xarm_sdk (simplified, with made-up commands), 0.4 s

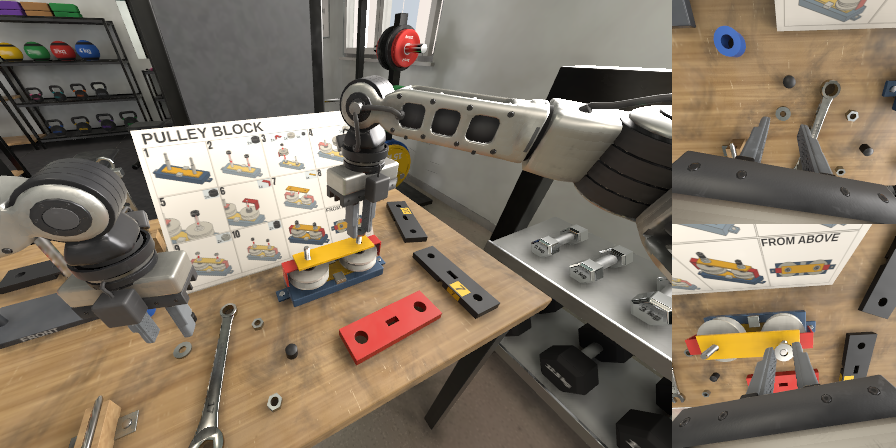R 491 -46 111, 0 0 -100, 56 -83 0, 23. L 321 233 60, 0 0 -100, 17 -98 0, 38. Base. Head 0 36. Camera 128 -1 379, 81 0 -58, -1 -100 0
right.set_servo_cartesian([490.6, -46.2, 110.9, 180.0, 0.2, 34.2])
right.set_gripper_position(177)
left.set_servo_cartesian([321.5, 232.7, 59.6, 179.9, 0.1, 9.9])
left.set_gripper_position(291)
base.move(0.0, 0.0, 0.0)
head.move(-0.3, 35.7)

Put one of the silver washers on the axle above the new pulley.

right.set_servo_cartesian([489.6, -46.2, 109.1, 180.0, 0.2, 34.2])
right.set_gripper_position(2)
base.move(-0.2, 0.0, 0.0)
head.move(-0.2, 35.6)
